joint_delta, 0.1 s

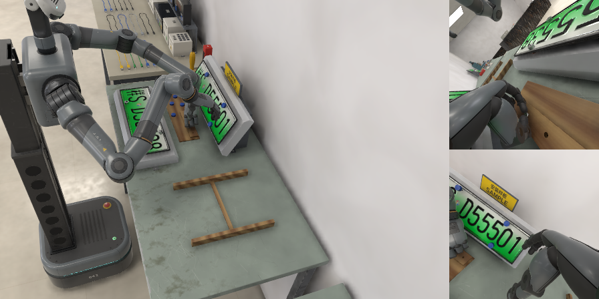R joints 26 56 -11 126 50 -90 44, 560 -250 266, 1 9 -100, 100 1 1, 80, tips 17 -2 124, 28 95 125, 6 95 125, -17 95 121. L joints 72 28 -80 61 125 -57 -89, 596 -29 20, 12 -13 -98, 44 90 -7, 0, tips 17 -34 107, 25 -54 108, 6 -44 70, -13 -41 63. Torso joints 719. Base. Camera 129 -1348 1209, 33 65 -69, 92 -37 9

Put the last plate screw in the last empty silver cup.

R500500500500500500500499t500500500i500500500m500500500r500500500 L500499500499500500499501t501496498i500504498m500500496r500500496 B500500500
